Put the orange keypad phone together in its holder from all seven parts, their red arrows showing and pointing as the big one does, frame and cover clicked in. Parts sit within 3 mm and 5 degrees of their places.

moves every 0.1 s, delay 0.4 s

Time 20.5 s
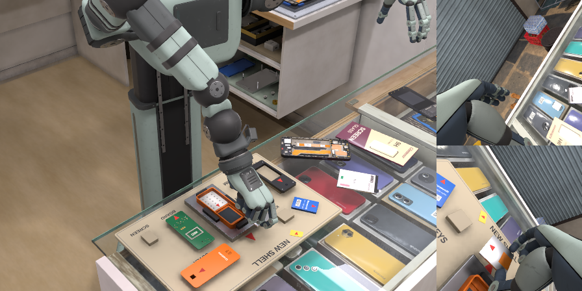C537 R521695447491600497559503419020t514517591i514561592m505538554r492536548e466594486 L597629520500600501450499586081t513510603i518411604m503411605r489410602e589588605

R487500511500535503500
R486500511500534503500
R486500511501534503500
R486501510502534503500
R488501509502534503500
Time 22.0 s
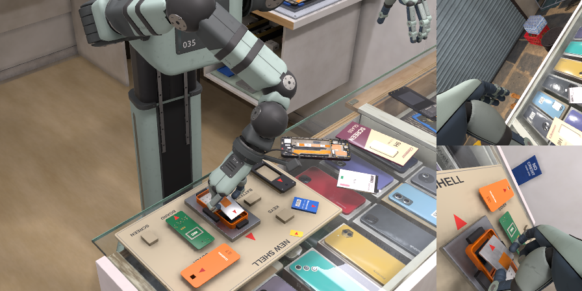C537 R508696459490598520426506434020t514517591i514561592m505538554r492536548e490606495 L597629520500600501450499586081t513510603i518411604m503411605r489410602e589588605

hold
R498500500
hold
R498500501
hold
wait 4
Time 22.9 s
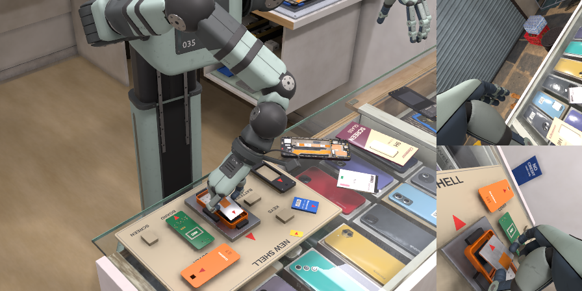C537 R508696459490598520426506433020t514517591i514561592m505538554r492536548e490606495 L597629520500600501450499586081t513510603i518411604m503411605r489410602e589588605

hold
R499500501
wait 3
R498504502500501499500
R498507502500501497500
R498507501
R498504500
hold
R498500500499500501500
R499501500497500503500
R500501501495500505500
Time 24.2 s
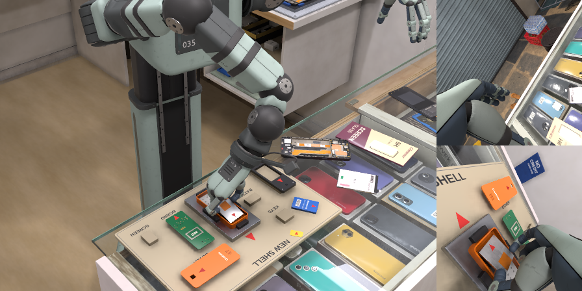C537 R508699459493598520425508434020t514517591i514561592m505538554r492536548e489607493 L597629520500600501450499586081t513510603i518411604m503411605r489410602e589588605

R500501501496500504500
R500501500498500502500
hold
R499500499t499503499i501495499
Rt500501500i500498500
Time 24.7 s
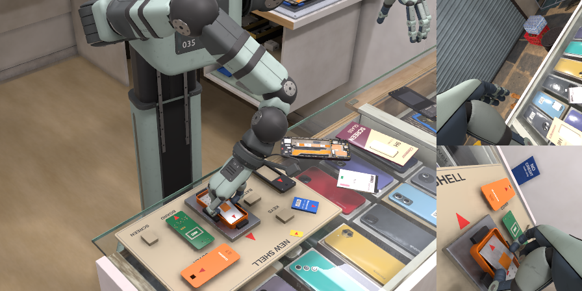C537 R508699459488598515425500434020t514517591i514560591m505538554r492536548e493609496 L597629520500600501450499586081t513510603i518411604m503411605r489410602e589588605

Rt500499500i500501500
hold
Rt501498500i500502500
hold
Rt500496500i499504500
